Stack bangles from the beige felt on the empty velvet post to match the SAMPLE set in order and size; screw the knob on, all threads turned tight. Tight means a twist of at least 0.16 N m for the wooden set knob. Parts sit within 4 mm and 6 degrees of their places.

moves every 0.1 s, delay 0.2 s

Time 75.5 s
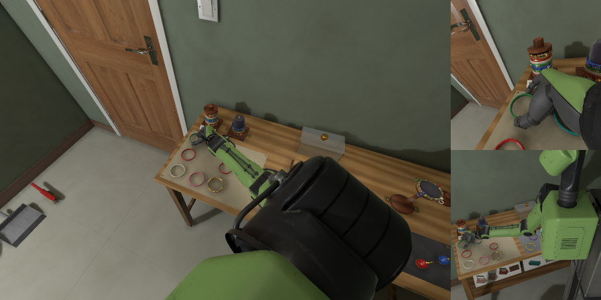C554 R468677406431569524533500594042t516507625i515584626m507544568r490541561e532625312 E454554

R542470508500508501500
R545471509500509501500
R545472509500510501500
R546475509500510500500
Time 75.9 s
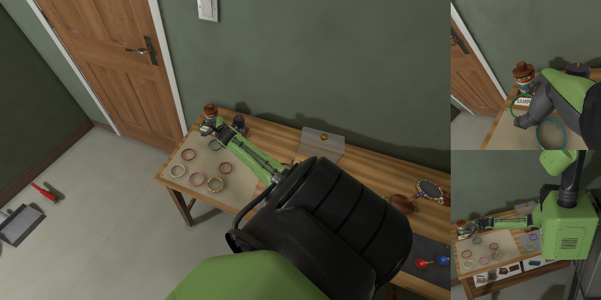C553 R483664409434568531543500590042t516507625i515584626m507544568r490541561e548621313 E454554

R546478509500510500500
R545485509500510500500
R543491509500509500500
R535496507500506500500
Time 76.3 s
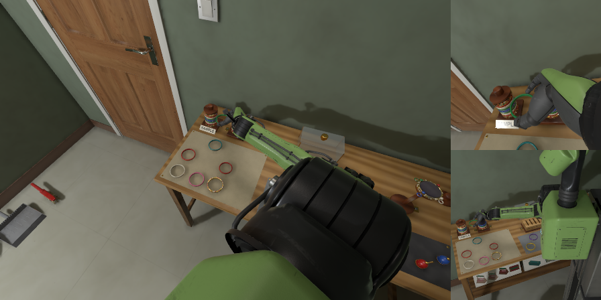C553 R503654413439568541556500583042t516507625i515584626m507544568r490541561e565611316 E454554

R524498505500504500500
R512499503
hold
R500500501t501504500r500501499
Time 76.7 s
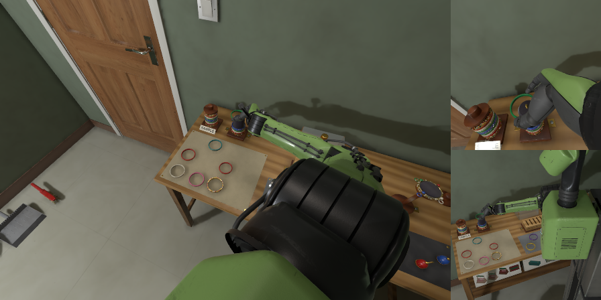C553 R518651416443568547564500577042t516507625i515584626m507544568r490541561e574603318 E454554

hold
hold
R499504500500498500500
R499510500500497500500
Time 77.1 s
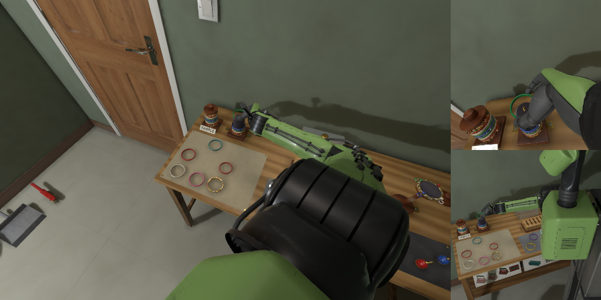C553 R519651417444568547564500577041t516508625i515584626m507544568r490542561e574602318 E454554

R500515500500496500500
R501517501500495500500
R501519501500495500500
R500521500500496500500
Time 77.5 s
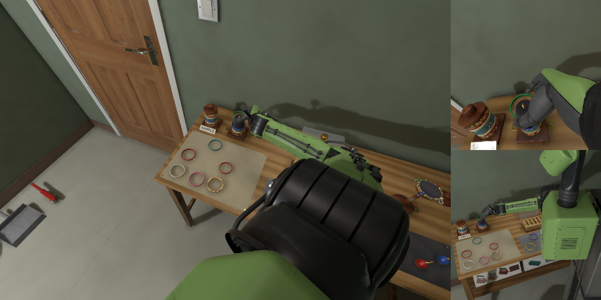C553 R518655417442568545561500579041t516508625i515584626m507544568r490542561e573604317 E454554

R500519500500497500500
R500515500500498500500
R500508500
R500503500
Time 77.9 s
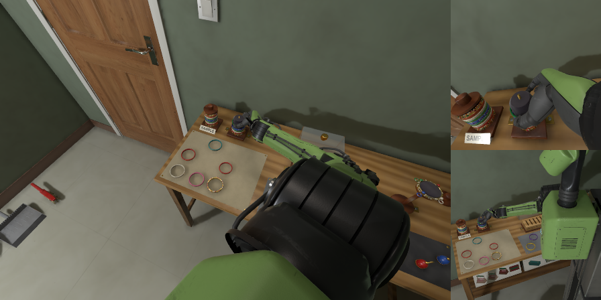C553 R519664417439568541556500583041t516508625i515584626m507544568r490542561e568609316 E454554

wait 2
Rt500503500i500497500
Rt500501500i500499500
Rt500499500i500501500
Rt500498500i500502500
Rt500496500i500504500
hold
Ri500504500m500500502r500499502
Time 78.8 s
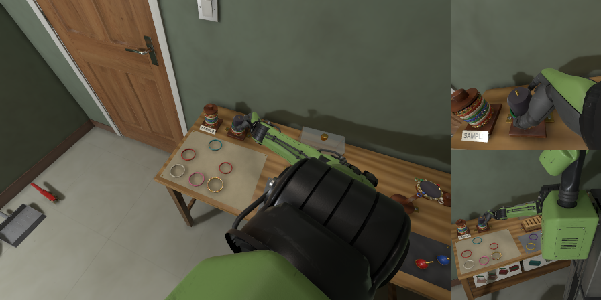C553 R519666417439568541555500583043t517506625i515586626m507544568r490542561e568610316 E454554

Rt499499500m500500504r500499503
Rm500500505r500499504
hold
Rr500500502
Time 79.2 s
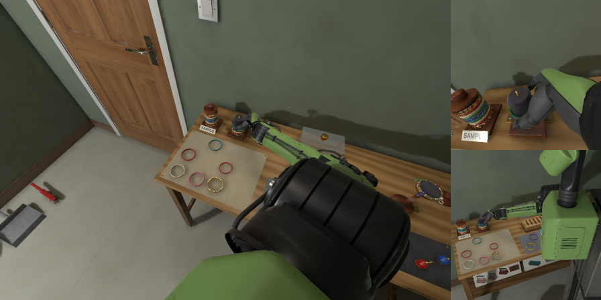C553 R519666417439568541555500583049t516503625i515590626m507543571r490541563e568610316 E454554

Rm500500501
Rr500500501
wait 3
R499499500
hold
hold
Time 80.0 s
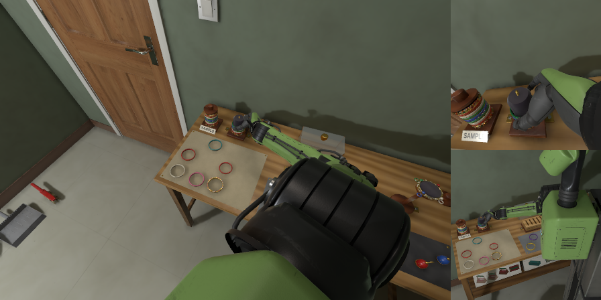C553 R519666417439568541555500583049t515503625i515590626m507544574r490540566e568610316 E454554

hold
R507497495500498500500t500498500i500502500
R514493490500496500500
R519490484500492500500
R518489480500487500500
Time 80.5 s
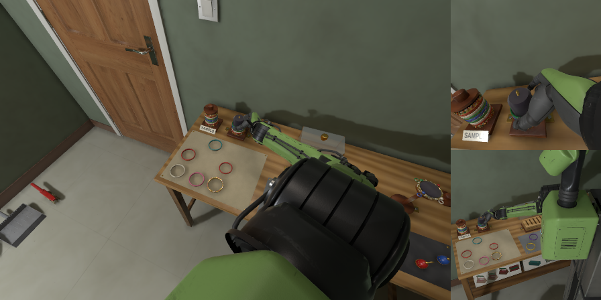C554 R520665416438568540555500584049t515503625i515591626m507544574r490540566e570609315 E454554

R512492479500484500500
R504495479500482500500
R497498477500481500500
R491499474500482500500
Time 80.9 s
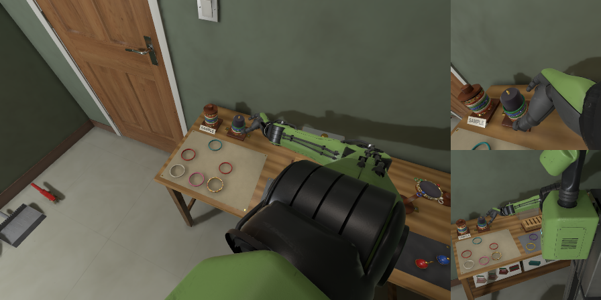C553 R526661407432568527537500593052t515501625i515592626m507544574r490540566e584594316 E454554

R483501469500484501500
R474503466500488501500
R463505466500495501500
R456506469500502501500
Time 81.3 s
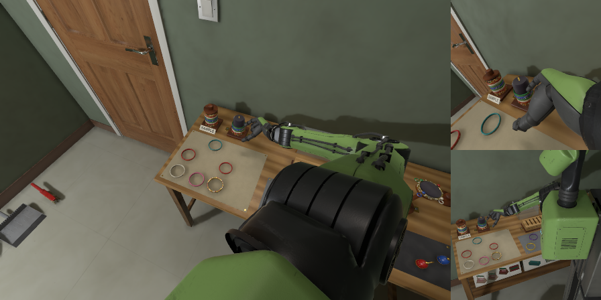C553 R522661397427567511515500599052t515501625i515592626m507544574r490540566e587591315 E454554

R454507472500505501500
R453507473500505500500
R453506473500503500500
R453506472500501501500
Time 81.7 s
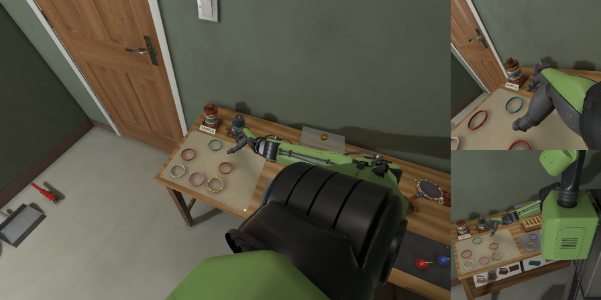C553 R502664382426566511515500599052t515501625i515592626m507544574r490540566e581607304 E454554

R453507472500499501500
R453507473500498501500
R456507474500497501500
R459507475500496501500
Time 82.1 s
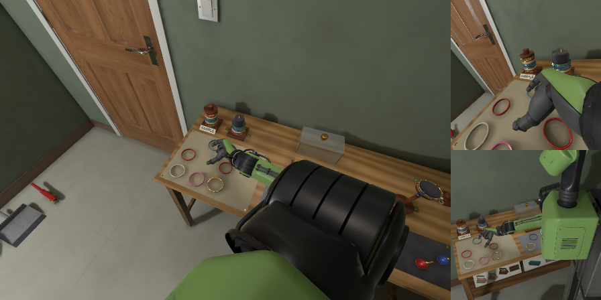C553 R484667372426566512517500599052t515501625i515592626m507544574r490540566e570620295 E454554

R468505480500497501500
R478504486500498500500
R490502492
R497501496
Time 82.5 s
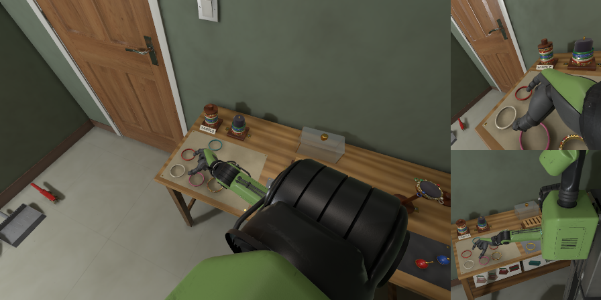C553 R466669362424565509512500599052t515501625i515592626m507544574r490540566e554630284 E454554

hold
hold
hold
hold
R494502500500500499500
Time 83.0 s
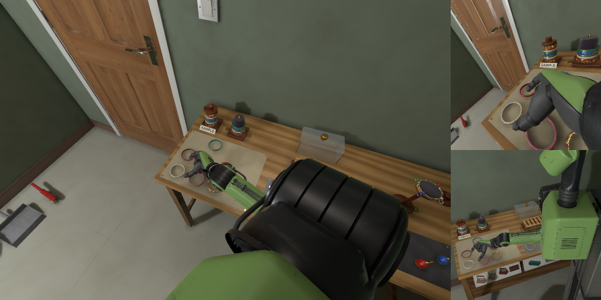C553 R464670361425565508511500599052t515501625i515592626m507544574r490540566e553631283 E454554

R487504501500499498500
R477507502500498497500
R472510502500498496500
R476515501499498496500
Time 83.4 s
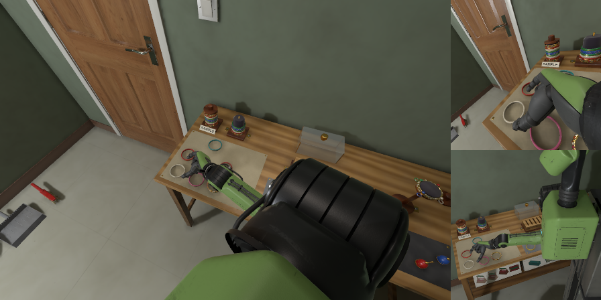C553 R460671361426566508510500599052t515501625i515592626m507544574r490540566e549632283 E454554

R485517501500498497500
R493516500
R499514500
R500508500500500500500
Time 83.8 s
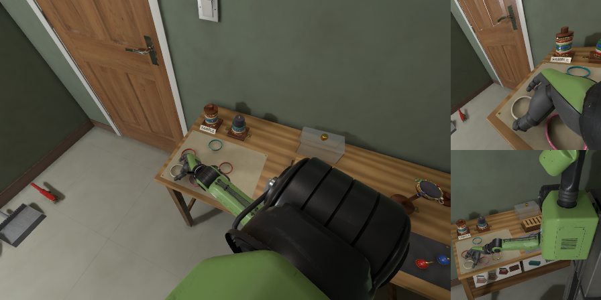C553 R452678361429570505507500600052t515501625i515592626m507544574r490540566e538634283 E454554

hold
Rt499500500
Rt499502500i500497500
Rt499503500i500496500m500500498r500500498
Rm500500497r500500497
Rt499504500i500496500m500500497
Rt499504500i500496500m500500497r500500497
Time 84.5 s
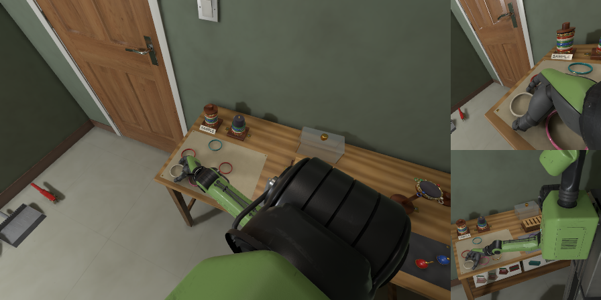C553 R452680361429570505507500600050t516502625i516591625m507544574r490540565e536634283 E454554

Rt499504500m500500497
Rt499504500i500496500r500501498
Rt498504500i499496500
Rt498504500i499496500
Rt498504500i499496500
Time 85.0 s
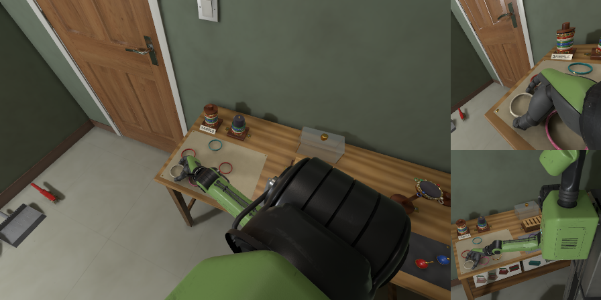C553 R452680361429570505507500600044t517506625i516586625m507544568r490541561e536634283 E454554

Rt499504500i500496500
R500500500t499504500
Rt499504500
hold
R500499500
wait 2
R500499501
hold
R499498500
R499497500
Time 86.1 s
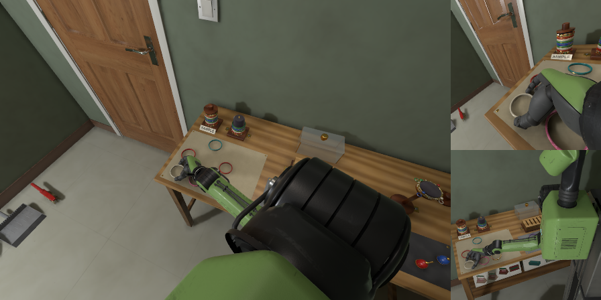C553 R452680361429570505507500600041t516508625i515585625m507544568r490541561e537634283 E454554

R500492500
R502485501500501500500
R509476506500502500500t501504500i500496500
R517469513500504500500
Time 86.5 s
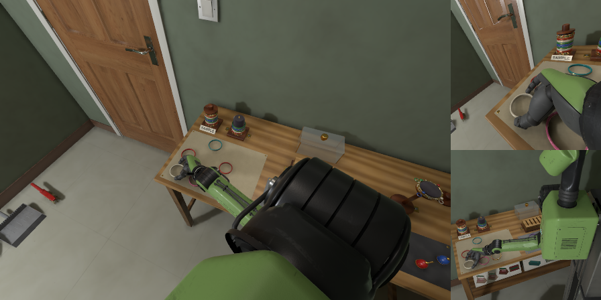C553 R452677361429570505507500600041t515508625i515585625m507544568r490541561e538634283 E454554

R527473522500507500500
R535481529500508501500
R539485532500509501500
R540486533500509500500
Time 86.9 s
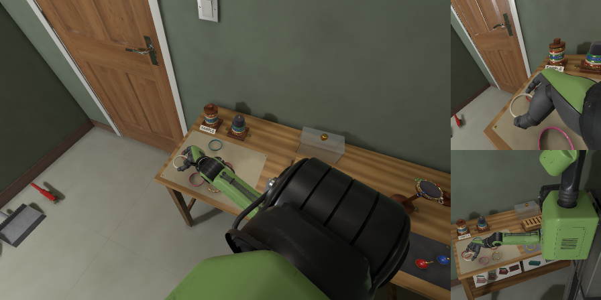C553 R459667367429570509513500599041t516508625i515585625m507544568r490541561e545632288 E454554

R540486533500509500500
R540485533500510500500
R540485534500510500500
R539486534500511500500
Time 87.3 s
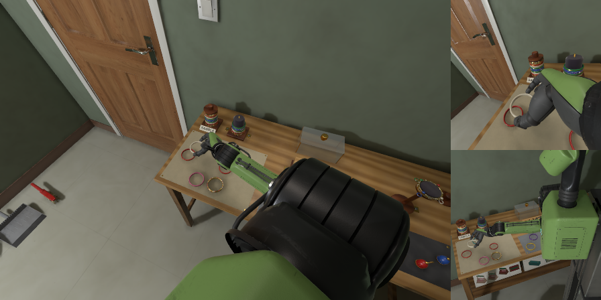C553 R476661381430569518526500597041t516508625i515585625m507544568r490541561e559624299 E454554

R539485534500512500500
R539485533500512500500
R539487532500513500500
R538490532500513500500
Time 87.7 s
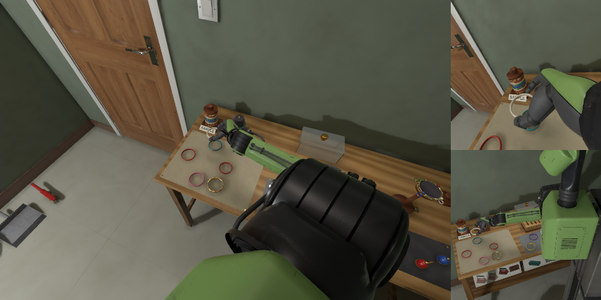C553 R493655395434569529541500591041t516508625i515585625m507544568r490541561e569613309 E454554

R536494531500513500500
R533497529500512500500
R526499523500510500500
R518499516500507500500
